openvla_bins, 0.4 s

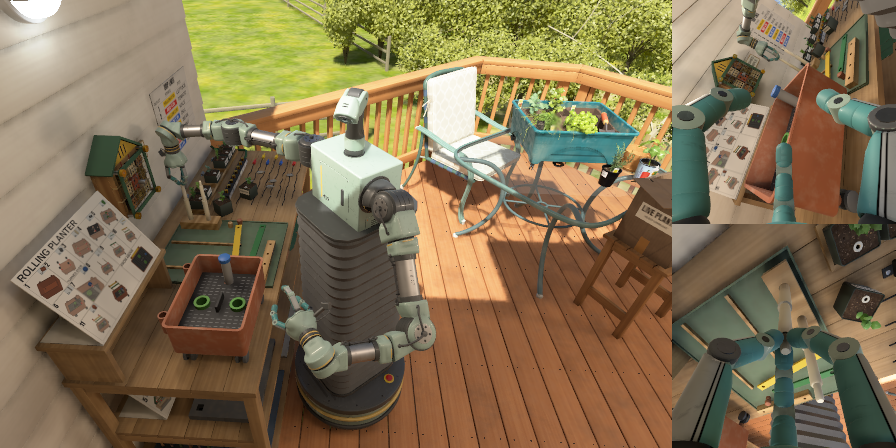R -687 -188 1776, -1 79 61, 89 -27 36, 4, tips 0 -9 146, 10 6 146, -8 5 146. L -150 228 1210, -49 -54 69, 75 15 64, 67, tips 0 42 146, 36 -21 147, -36 -21 146. Base. Camera 1999, 1 -79 -61

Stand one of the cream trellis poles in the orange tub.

129 108 112 128 128 128 0 128 128 129 128 128 128 127 128 129 128 128 128 128 128 128 121 128 128 128 128 128 128 128 128 128 128 128 128
